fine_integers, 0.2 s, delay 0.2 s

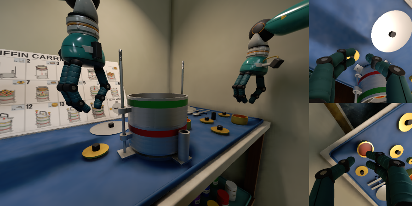R 449 -513 100, 3 10 -99, 26 96 10, 22, tips 0 -20 146, 12 19 147, -12 19 147. L 489 11 106, 0 0 -100, 70 -71 0, 20, tips 0 19 146, 12 -18 147, -12 -19 146. Base. Head -22 9. Camera 186 -34 152, 92 -36 -16, -37 -93 0
44881,-51256,10037,4059,30953,1558,2220,0,-2042,14569,1151,1893,14686,-1152,1883,14678,48936,1146,10649,-29048,-11946,-83,2042,0,1933,14577,1152,-1785,14653,-1151,-1853,14635,0,0,0,-3757,1592

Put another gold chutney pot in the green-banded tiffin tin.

44915,-51142,5645,4065,30950,1620,2206,0,-2048,14565,1151,1916,14688,-1151,1838,14615,48930,1134,10648,-29048,-11943,-84,2078,0,1964,14587,1152,-1822,14664,-1151,-1873,14644,3,-25,0,-3763,1592
